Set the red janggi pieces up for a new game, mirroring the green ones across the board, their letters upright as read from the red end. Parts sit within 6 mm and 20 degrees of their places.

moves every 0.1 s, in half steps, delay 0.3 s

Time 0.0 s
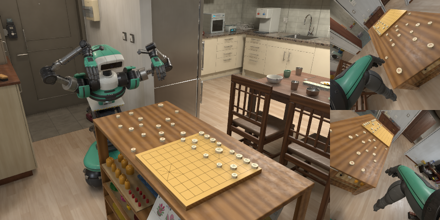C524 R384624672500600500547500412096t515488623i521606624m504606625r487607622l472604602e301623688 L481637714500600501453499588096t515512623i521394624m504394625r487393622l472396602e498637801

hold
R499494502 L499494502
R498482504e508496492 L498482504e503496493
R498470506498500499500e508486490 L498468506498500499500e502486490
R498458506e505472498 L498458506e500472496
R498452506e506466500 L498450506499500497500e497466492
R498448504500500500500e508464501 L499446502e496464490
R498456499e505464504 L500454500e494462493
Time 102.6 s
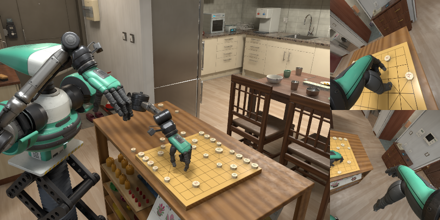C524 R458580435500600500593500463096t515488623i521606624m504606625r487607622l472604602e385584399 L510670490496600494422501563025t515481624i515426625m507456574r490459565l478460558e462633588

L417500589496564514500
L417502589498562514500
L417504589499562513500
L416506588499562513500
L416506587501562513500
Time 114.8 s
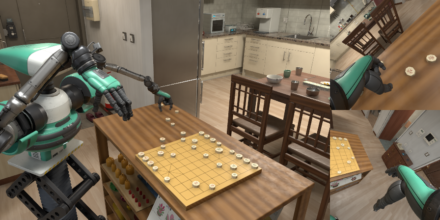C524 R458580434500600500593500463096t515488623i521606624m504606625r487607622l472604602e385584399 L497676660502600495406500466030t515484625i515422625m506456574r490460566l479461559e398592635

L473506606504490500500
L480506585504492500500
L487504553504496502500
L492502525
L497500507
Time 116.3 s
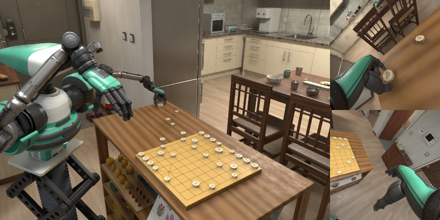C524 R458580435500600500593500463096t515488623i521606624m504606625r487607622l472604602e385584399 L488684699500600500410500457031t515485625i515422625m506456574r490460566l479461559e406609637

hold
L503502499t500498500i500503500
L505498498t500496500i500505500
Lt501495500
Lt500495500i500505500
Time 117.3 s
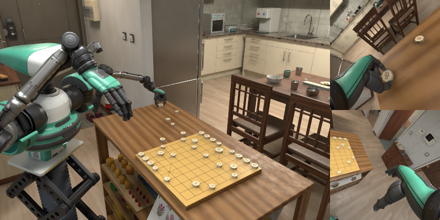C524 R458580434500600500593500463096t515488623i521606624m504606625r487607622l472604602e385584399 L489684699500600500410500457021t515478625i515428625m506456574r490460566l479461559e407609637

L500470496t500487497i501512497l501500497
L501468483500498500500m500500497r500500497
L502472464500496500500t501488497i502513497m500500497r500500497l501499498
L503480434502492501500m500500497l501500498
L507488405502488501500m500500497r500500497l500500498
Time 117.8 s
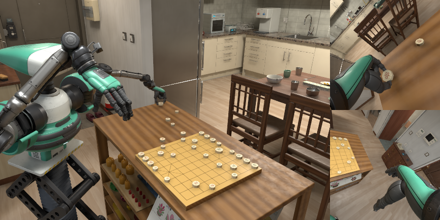C524 R458580435500600500593500463096t515488623i521606624m504606625r487607622l472604602e385584399 L489680698500600500410500456019t515477624i515430625m506456571r490460563l479461557e405607637

L512492384500486500500m500500497r500500497l500500498e485422485
L511494375498484499500e495428481
L510496372497484501500m500500497r500499497l500499498e499444482
L507498373497484501500e498470490
L508496376498484499500e494492498
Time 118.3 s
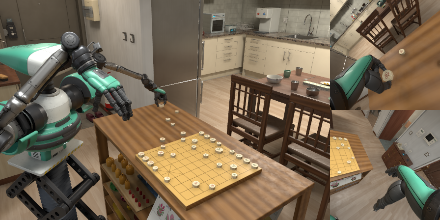C524 R458580435500600500593500463096t515488623i521606624m504606625r487607622l472604602e385584399 L490677675500600501415501448019t515476624i516430625m506456566r491460559l479460554e398591635

L508496378498484499500m500499498r499499499l500499499e501506503
L508496378497484501500
L510494376499484502500
L509496378499484502500r500498499
L508496378499484502500
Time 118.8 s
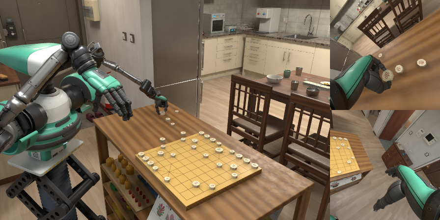C524 R458580435500600500593500463096t515488623i521606624m504606625r487607622l472604602e385584399 L492675641501600501424501435019t515477624i516430625m506455563r490459557l479459552e398584633

L508496378500484500500
L508496378500486500500
L509496378499486502500
L509494380499484502500
L509482380500484500500
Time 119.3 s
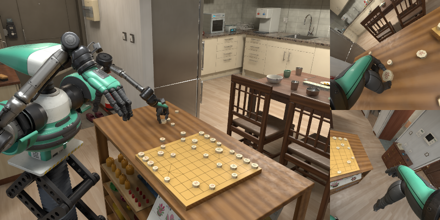C524 R458580434500600500593500463096t515488623i521606624m504606625r487607622l472604602e385584399 L494674607501600501434501424019t515476624i516430625m506455563r490457556l478458551e409592634

L510474383500484500500
L508482404499488502500
L507494427499492502500e560550454
L504502439500492500500e551532454
L504504439500492500500e554506453
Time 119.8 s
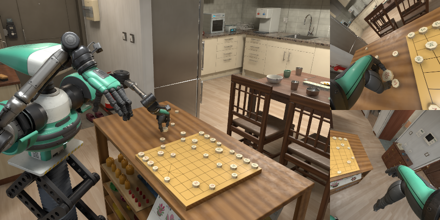C524 R458580434500600500593500463096t515488623i521606624m504606625r487607622l472604602e385584399 L496670574500600500446500416019t515477624i516430625m506455563r490457556l478458551e434614627

L503504430499492502500e560476449
L505502424499490502500e561466441
L507502421499488502500e559466431
L507502405497488501500e561466415
L508502386498486499500e562470392
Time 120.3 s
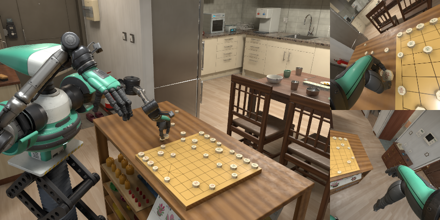C524 R458580435500600500593500463096t515488623i521606624m504606625r487607622l472604602e385584399 L497670555500600500453500412019t515477624i516430625m506455563r490457556l478458551e450620613

L509504378500484500500e555478378
L508504376499484502500e542478372
L507506375499486502500e529468369
L508504378500486500500e513458365
L508502393498488499500e499462376
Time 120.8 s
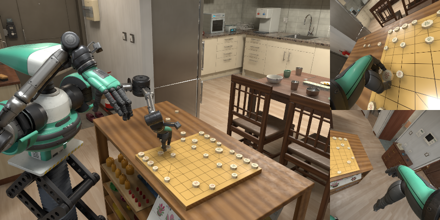C524 R458580434500600500593500463096t515488623i521606624m504606625r487607622l472604602e385584399 L499671526500600501465501406019t515477624i516430625m506455563r490457556l478458551e466611587

L504502413498490499500e490472398
L503502445498492499500e489482433
L502500475e494490467
L501498492e497490486
Le498490495
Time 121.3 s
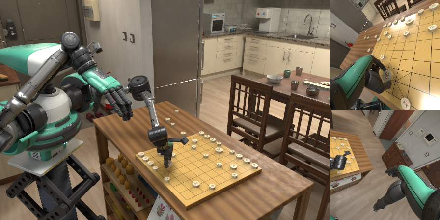C524 R458580434500600500593500463096t515488623i521606624m504606625r487607622l472604602e385584399 L500672498500600501477501403019t515477624i516430625m506455563r490457556l478458551e469603552

hold
hold
L500500500t502488498
hold
L500502500
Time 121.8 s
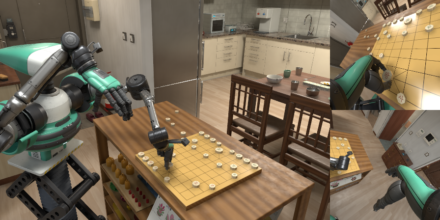C524 R458580435500600500593500463096t515488623i521606624m504606625r487607622l472604602e385584399 L501672496500600500478500403019t515477624i516430625m506455563r490457556l478458551e467600547

L500510496500496500500
L501520492500492500500
L502524494
L501524498
L500518500
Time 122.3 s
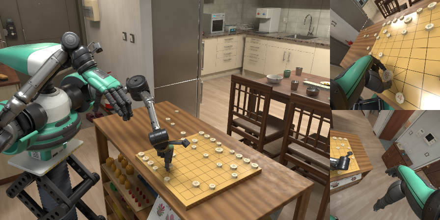C524 R458580435500600500593500463096t515488623i521606624m504606625r487607622l472604602e385584399 L501673495500600500480500402019t516477624i516430625m506455563r490457556l478458551e467601547

L500510500
L500506500
hold
hold
Lt501490498i501510498
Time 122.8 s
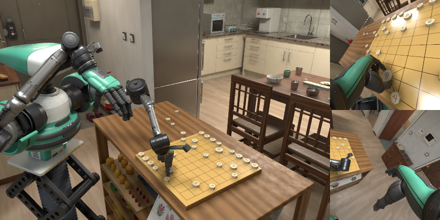C524 R458580435500600500593500463096t515488623i521606624m504606625r487607622l472604602e385584399 L501678494500600500481500402019t516477624i516430625m506455563r490457556l478458551e467604545

Lt500496499i500504499
Lt500501500i500499500
Lt500501500
L499504502t500502500i500498500
L499500502t500503500i500497500
L500488500t500506500i500494500m500500501r500501501l500500501
L499474502t500506500i500493501m500501505r500502504
L499468517500498500500t500504500i500496501m500501506r500501503l500502505
L501470535t499501500m500500506r500501506l500501503
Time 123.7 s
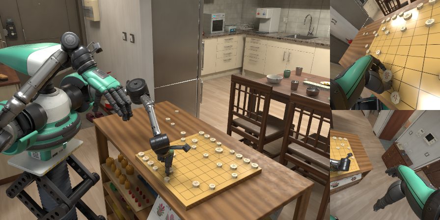C524 R458580434500600500593500463096t515488623i521606624m504606625r487607622l472604602e385584399 L501678494500600500481500402023t516479624i516428625m506455563r490457556l478458551e467604545

L504480564500496500500m500500506r500501505l501503504e507474561
L507490592499494502500m500500505r500500504l501501503
L510494612499494502500r500500502l501501503
L509494619500492500500m500500502r500500502
L507496620502492501500l500500502e486486600
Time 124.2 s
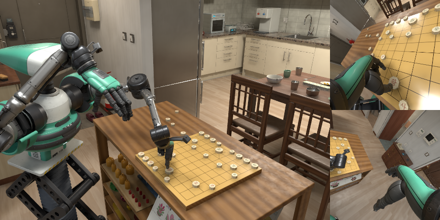C524 R458580434500600500593500463096t515488623i521606624m504606625r487607622l472604602e385584399 L501671502501600500483500401031t515485624i516422626m506456570r490459562l478460556e468599553

L507496620502492501500
L509496619502492501500r500500501
L511496619500492500500
L508496620500492500500e461500590
L508498620502492501500
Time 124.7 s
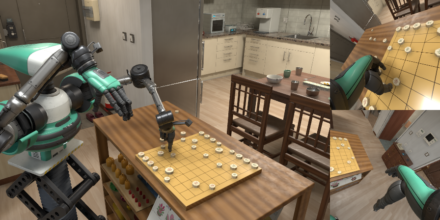C524 R458580434500600500593500463096t515488623i521606624m504606625r487607622l472604602e385584399 L505670534500600500490500401030t515485624i516422626m506456574r490459565l479461559e466596582

L509498619502494501500
L509502619500494500500
L509516619501492498500
L511528619503492499500
L511526619502492501500
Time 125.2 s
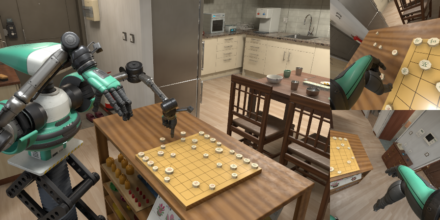C524 R458580435500600500593500463096t515488623i521606624m504606625r487607622l472604602e384583399 L508669568500600500496500400030t515485624i516422626m506456574r490459566l479461560e455598606

L511514619500492500500
L510508621501492498500
L510506621503492499500
L510504621503492499500
L511504619501492498500
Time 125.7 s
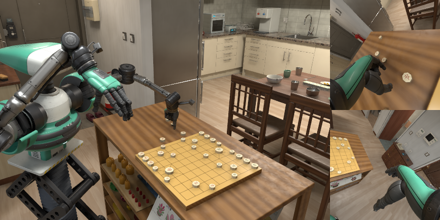C524 R458580434500600500593500463096t515488623i521606624m504606625r487607622l472604602e384583399 L511674601499600499504499400030t515485624i516422626m506456574r490459566l479461560e442605621

L511506619501492498500
L510506621501494498500
L512506622501494498500
L512508618503492499500
L512506602503492499500
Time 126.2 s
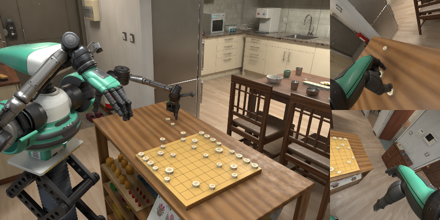C524 R458580434500600500593500463096t515488623i521606624m504606625r487607622l472604602e384583399 L514676634499600499511499401030t515485624i516422626m506456574r490459566l479461560e434609627

L509502582
L508500549
L504500521501498498500
L504500506
hold
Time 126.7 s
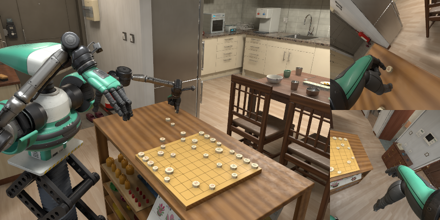C524 R458580435500600500593500463096t515488623i521606624m504606625r487607622l472604602e384583399 L516678664499600499517500401030t515485624i516422626m506456574r490459566l479461560e437609625

L503500499
hold
hold
hold
hold
